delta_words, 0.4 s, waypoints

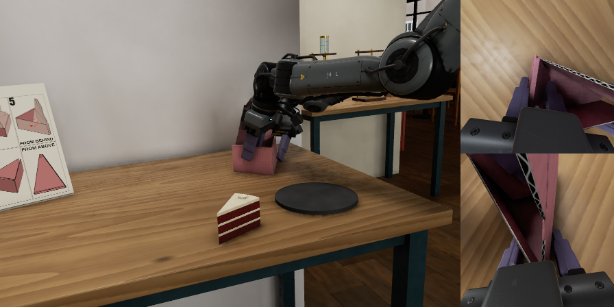R 101 286 1090, -35 77 -53, -84 0 55, 46. L 38 253 1000, -29 93 22, 50 -4 86, 26. Base. Camera 306, -1 24 97, 100 6 0

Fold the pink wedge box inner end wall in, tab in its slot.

R near 2 tipaway 0 close 5 L left 8 down 15 away 5 tipaway 5 tipleft 8 close 1 B500500500
